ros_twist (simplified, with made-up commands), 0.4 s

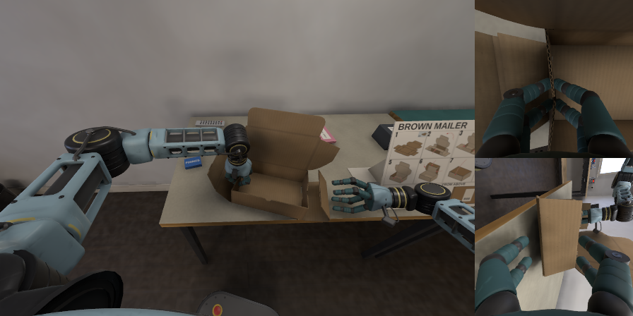R 498 -222 66, 0 94 -34, 1 34 94, 72, tips 19 -44 131, 19 44 131, -19 44 131, -19 -44 131. L 500 109 45, 17 -1 -99, -2 -100 0, 0, tips 18 5 130, 19 -8 130, -19 -7 130, -19 7 130. Base. Camera 130 19 553, 67 18 -72, 25 -97 0

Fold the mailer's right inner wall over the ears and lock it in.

right_twist: {linear: {x: -0.001, y: 0.053, z: -0.006}, angular: {x: 0.15, y: -0.01, z: 0.00}}
right_gripper: {position: 0.072}
right_thumb: {thumb_x: 0.000, thumb_y: 0.000, thumb_z: 0.000}
right_index: {index_x: 0.000, index_y: 0.000, index_z: 0.000}
right_middle: {middle_x: 0.000, middle_y: 0.000, middle_z: 0.000}
right_ring: {ring_x: 0.000, ring_y: 0.000, ring_z: 0.000}
left_twist: {linear: {x: 0.000, y: 0.000, z: 0.000}, angular: {x: 0.00, y: 0.00, z: 0.00}}
left_gripper: {position: 0.000}
left_thumb: {thumb_x: 0.000, thumb_y: 0.000, thumb_z: 0.000}
left_index: {index_x: 0.000, index_y: 0.000, index_z: 0.000}
left_middle: {middle_x: 0.000, middle_y: 0.000, middle_z: 0.000}
left_ring: {ring_x: 0.000, ring_y: 0.000, ring_z: 0.000}
cmd_vel: {linear: {x: 0.000, y: 0.000}, angular: {z: 0.000}}
